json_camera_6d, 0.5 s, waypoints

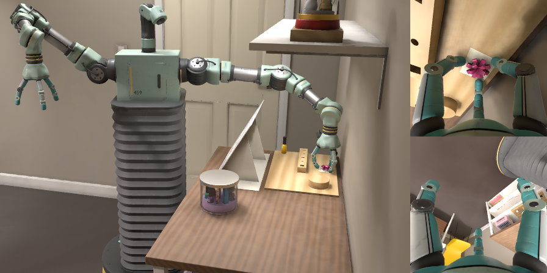R -632 -132 1672, -1 95 31, 100 0 0, 142, tips 0 -82 147, 71 41 147, -71 41 147. L 519 128 1879, -1 95 31, 73 -21 65, 55, tips 0 35 147, 31 -18 147, -32 -18 147. Base. Camera 730, 1 -95 -31
{"right": {"position": [-0.632, -0.132, 1.672], "rotation": [-0.003, -0.314, 0.949, 1.000, 0.004, 0.005], "gripper": 0.142, "thumb": [0.000, -0.082, 0.147], "index": [0.071, 0.041, 0.147], "middle": [-0.071, 0.041, 0.147]}, "left": {"position": [0.519, 0.128, 1.879], "rotation": [-0.685, -0.235, 0.690, 0.728, -0.209, 0.652], "gripper": 0.055, "thumb": [0.000, 0.035, 0.147], "index": [0.031, -0.018, 0.147], "middle": [-0.032, -0.018, 0.147]}, "base": [0.000, 0.000, 0.000]}

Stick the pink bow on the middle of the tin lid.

{"right": {"position": [-0.632, -0.132, 1.671], "rotation": [-0.003, -0.313, 0.950, 1.000, 0.004, 0.005], "gripper": 0.142, "thumb": [0.000, -0.082, 0.147], "index": [0.071, 0.041, 0.147], "middle": [-0.071, 0.041, 0.147]}, "left": {"position": [0.519, 0.128, 1.879], "rotation": [-0.685, -0.236, 0.689, 0.729, -0.209, 0.652], "gripper": 0.026, "thumb": [0.000, 0.020, 0.144], "index": [0.015, -0.007, 0.143], "middle": [-0.015, -0.009, 0.143]}, "base": [0.000, 0.000, 0.000]}
